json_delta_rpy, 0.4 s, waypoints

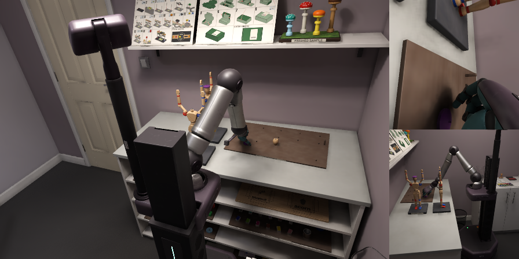R 596 -104 28, 39 -42 -82, 73 68 0, 33, tips 15 13 124, 15 80 125, 6 43 74, -10 40 66, -22 39 59. Base. Camera -644 -398 859, 77 39 -50, 39 -91 -10

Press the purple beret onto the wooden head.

{"arm": {"position": {"x": -1.0, "y": -0.4, "z": -7.2}, "rotation": {"roll": -0.1, "pitch": 0.0, "yaw": 0.0}, "grip": 0.33, "thumb": {"thumb_x": -0.3, "thumb_y": 3.0, "thumb_z": 0.0}, "index": {"index_x": -0.1, "index_y": -2.5, "index_z": 0.0}, "middle": {"middle_x": 0.0, "middle_y": 0.2, "middle_z": -0.2}, "ring": {"ring_x": 0.0, "ring_y": -0.1, "ring_z": 0.0}, "little": {"little_x": 0.1, "little_y": 0.0, "little_z": 0.1}}, "base": {"forward": -0.1, "left": 0.1, "turn_left": 0.0}}
